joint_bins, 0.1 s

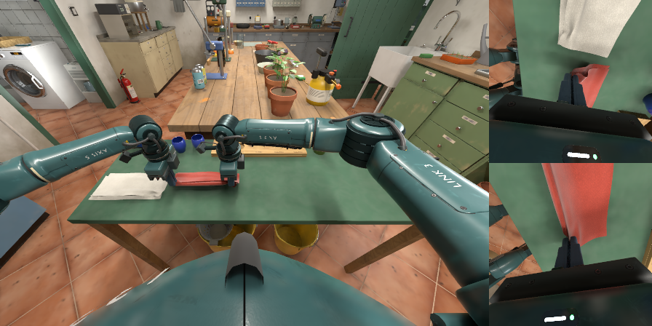R joints 84 5 -97 78 -94 82 -17, 463 45 853, 0 0 -100, 100 0 0, 3. L joints 69 51 -76 101 -103 89 137, 463 248 853, 0 -1 -100, 100 -1 0, 2. Torso joints 364. Base. Head 0 45. Camera 111 0 1294, 71 0 -71, 0 -100 0

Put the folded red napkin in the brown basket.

130 128 130 126 130 130 126 13 131 128 130 127 130 131 127 0 128 128 128 128 128 128
